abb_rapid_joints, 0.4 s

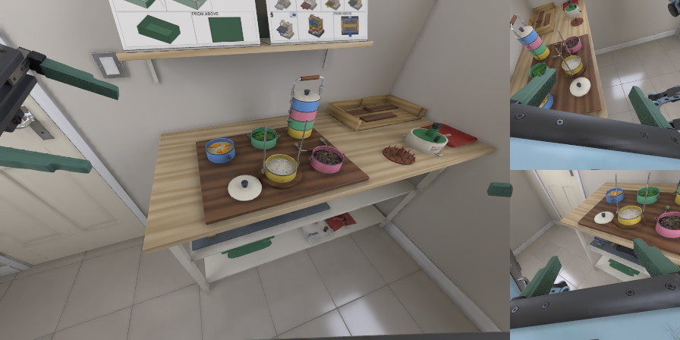R joints 12 49 64 136 -55 89 -20, 291 -347 269, 49 78 -38, 84 -54 -1, 110. L joints 90 66 -24 122 124 -73 139, 393 203 358, 22 -84 -49, -92 -2 -39, 110. Torso joints 430. Base. Head -1 43. Camera 184 -2 465, 73 -2 -68, -3 -100 0
T_ROB_R: MoveAbsJ [11.6,48.6,64.3,135.9,-54.9,89.2,-20.3], vmax, fine, tool0;
T_ROB_R: g_MoveTo 110.0;
T_ROB_L: MoveAbsJ [89.6,65.9,-23.8,122.3,123.7,-72.8,139.4], vmax, fine, tool0;
T_ROB_L: g_MoveTo 110.0;
Set_torso [430.4];
Set_base [0.0,0.0,0.0];
Set_head [-1.5,43.0];

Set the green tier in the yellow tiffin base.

T_ROB_R: MoveAbsJ [11.6,48.7,64.2,135.9,-54.9,89.1,-20.2], vmax, fine, tool0;
T_ROB_L: MoveAbsJ [89.4,66.0,-23.7,122.2,123.7,-72.9,139.2], vmax, fine, tool0;
Set_base [0.5,0.5,1.0];
